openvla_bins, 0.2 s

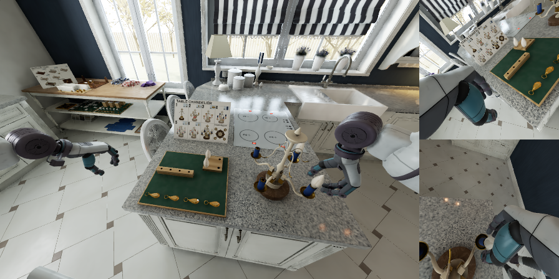R 434 160 551, -30 51 80, 66 72 -21, 47, tips 21 24 153, 30 91 154, 6 92 154. L -462 124 632, 0 77 64, -47 56 -69, 40, tips 22 -28 153, 30 -89 155, 6 -88 155. Base. Head 13 40. Camera 697, 0 -77 -64

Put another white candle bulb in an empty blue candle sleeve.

128 119 120 128 128 128 101 128 129 128 128 128 128 128 128 128 143 125 131 128 133 132 95 128 130 128 128 126 128 128 126 128 128 128 128 128 128
